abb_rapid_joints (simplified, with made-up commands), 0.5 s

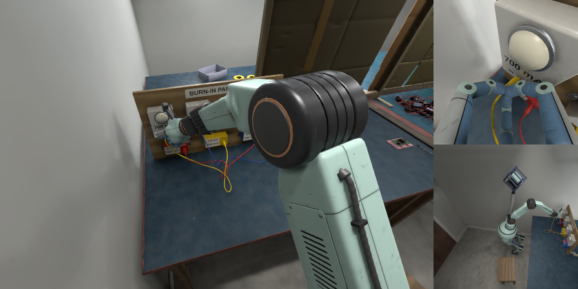R joints -10 26 91 76 24 24, 649 226 931, 57 53 -63, 33 -85 -42, 1, tips 0 -8 133, 5 4 129, -9 7 133. Torso joints 152. Base. Head -16 43. Camera 59 187 1408, 70 -20 -68, -28 -96 0
MoveAbsJ [-10.2,26.2,90.8,75.8,24.3,24.4], v10, fine, tool0;
g_MoveTo 0.6;
Set_thumb [0.0,-7.6,133.4];
Set_index [4.9,4.0,129.1];
Set_middle [-8.6,6.6,133.4];
Set_torso [152.0];
Set_base [0.0,0.0,0.0];
Set_head [-16.0,43.0];

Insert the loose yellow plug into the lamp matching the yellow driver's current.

MoveAbsJ [-10.0,27.7,88.3,74.1,24.5,26.4], v20, fine, tool0;
g_MoveTo 0.0;
Set_thumb [0.0,4.5,124.8];
Set_index [-2.8,-1.5,122.7];
Set_middle [5.7,-3.1,120.8];
Set_base [0.1,0.0,0.0];
